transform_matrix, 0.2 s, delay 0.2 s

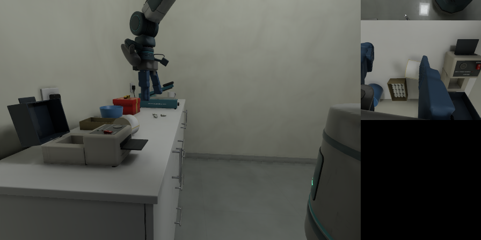R 696 105 168, -1 0 -100, -47 88 1, 90. Camera 115 449 240, 73 -65 -23, -66 -75 2
matrix: -0.880 -0.474 -0.013 0.696 -0.474 0.880 0.000 0.105 0.011 0.006 -1.000 0.168; gripper: 0.090

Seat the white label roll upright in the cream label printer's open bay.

matrix: -0.822 -0.569 -0.005 0.754 -0.569 0.822 -0.002 0.172 0.006 0.001 -1.000 0.139
